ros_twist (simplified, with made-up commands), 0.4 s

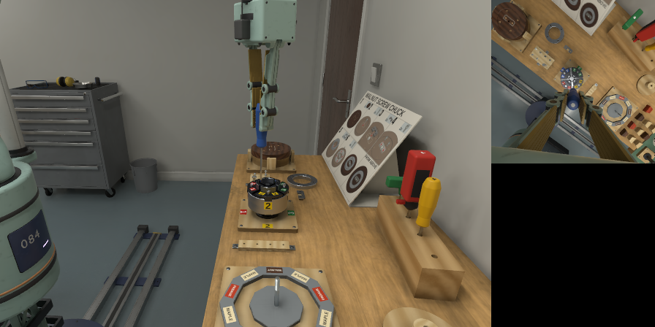R 736 45 264, 0 0 -100, 52 -85 0, 25. Camera 731 -645 432, -4 93 -38, 100 5 0

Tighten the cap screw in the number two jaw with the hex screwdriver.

twist: {linear: {x: 0.005, y: -0.005, z: -0.003}, angular: {x: 0.00, y: 0.00, z: 0.72}}
gripper: {position: 0.000}
